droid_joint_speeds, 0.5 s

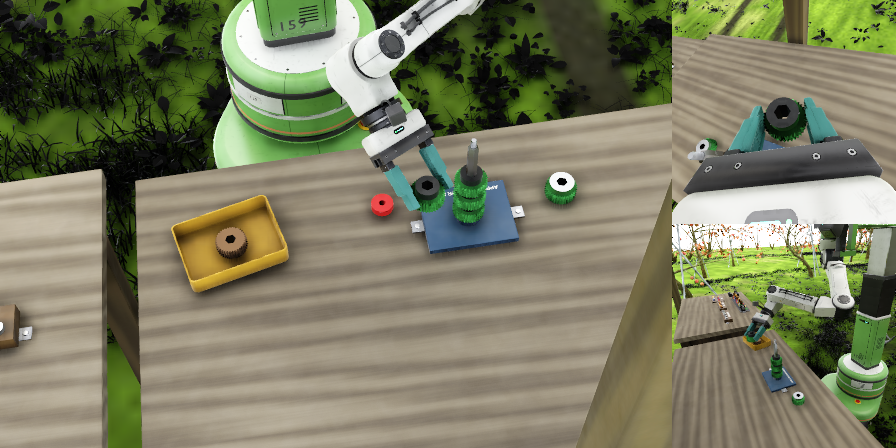R joints -68 62 93 119 -11 -83 108, 866 107 228, 74 34 -57, 42 -91 0, 55. Torso joints 539. Base. Camera 1765 -123 1522, -56 5 -83, 18 98 -6

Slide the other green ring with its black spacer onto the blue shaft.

[-0.42, 0.12, -0.04, 0.31, -0.18, -0.08, 0.04, 0.50, 0.000, 0.000, 0.000, 0.000]
